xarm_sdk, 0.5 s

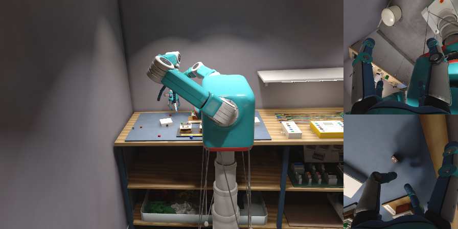R 366 -712 83, 0 1 -100, -96 -28 0, 26, tips 0 -20 123, 96 0 108, 0 20 123, -94 0 111. L 271 60 426, 1 50 -87, -1 -87 -50, 126, tips 0 73 123, 73 0 123, 0 -73 123, -73 0 123. Base. Camera 98 1368 864, 13 -92 -37, -99 -11 -7
right.set_servo_cartesian([365.6, -711.9, 83.2, -180.0, 0.5, -73.6])
right.set_gripper_position(178)
right.move_thumb(0.0, -19.9, 122.8)
right.move_index(96.0, 0.0, 108.4)
right.move_middle(0.0, 19.9, 122.7)
right.move_ring(-93.8, 0.0, 110.7)
left.set_servo_cartesian([271.1, 59.8, 425.7, -150.3, -0.2, -0.6])
left.set_gripper_position(850)
left.move_thumb(0.0, 72.7, 123.1)
left.move_index(72.8, 0.0, 123.1)
left.move_middle(0.0, -72.8, 123.1)
left.move_ring(-72.8, 0.0, 123.1)
base.move(0.0, 0.0, 0.0)

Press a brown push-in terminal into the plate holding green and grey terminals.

right.set_servo_cartesian([367.7, -712.4, 82.9, -180.0, 0.5, -73.6])
right.set_gripper_position(177)
right.move_thumb(0.0, -20.1, 122.9)
right.move_index(96.1, 0.0, 108.3)
right.move_middle(0.0, 19.4, 122.7)
right.move_ring(-95.7, 0.0, 108.8)
left.set_servo_cartesian([273.7, 59.8, 425.1, -150.3, -0.1, -0.6])
base.move(38.1, 0.0, 0.0)
